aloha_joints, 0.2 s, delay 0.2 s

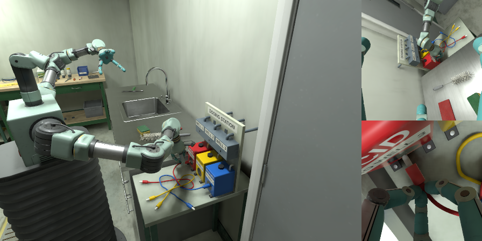R joints 72 40 -77 88 -146 102 -1, 591 -262 898, 20 -5 -98, -95 -27 -18, 1, tips 0 -9 143, 14 5 145, -2 0 145. L joints 146 55 -127 87 -26 86 151, 446 197 1391, 2 -93 -38, -89 16 -43, 142, tips 0 82 147, 71 -41 147, -71 -41 147. Torso joints 398. Base. Camera 51 -1006 1580, 54 73 -42, 80 -60 -2
[2.553, 0.962, -2.216, 1.510, -0.447, 1.499, 2.628, 1.00, 0.000, 0.082, 0.147, 0.071, -0.041, 0.147, -0.071, -0.041, 0.147, 1.252, 0.700, -1.338, 1.533, -2.556, 1.788, -0.012, 0.01, 0.000, -0.009, 0.143, 0.014, 0.005, 0.145, -0.002, 0.000, 0.145, 0.398, 0.000, 0.000, 0.000]

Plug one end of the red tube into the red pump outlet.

[2.552, 0.961, -2.216, 1.509, -0.447, 1.499, 2.627, 1.00, 0.000, 0.082, 0.147, 0.071, -0.041, 0.147, -0.071, -0.041, 0.147, 1.251, 0.692, -1.329, 1.507, -2.558, 1.769, -0.012, 0.19, 0.000, 0.011, 0.130, -0.017, -0.010, 0.121, 0.028, -0.017, 0.115, 0.398, 0.000, 0.000, 0.000]
